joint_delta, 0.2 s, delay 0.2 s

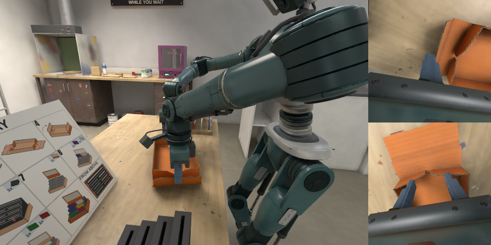R joints 78 18 -99 87 -101 77 -28, 455 -36 52, 0 -1 -100, -99 -17 0, 60. L joints 92 57 -118 110 -97 66 64, 405 267 60, -1 0 -100, 17 -99 0, 0. Torso joints 461. Base. Camera 372 702 399, 4 -93 -36, -100 -5 2

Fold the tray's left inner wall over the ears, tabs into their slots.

R491497496489498491489502 L516454519503522523542515 T501
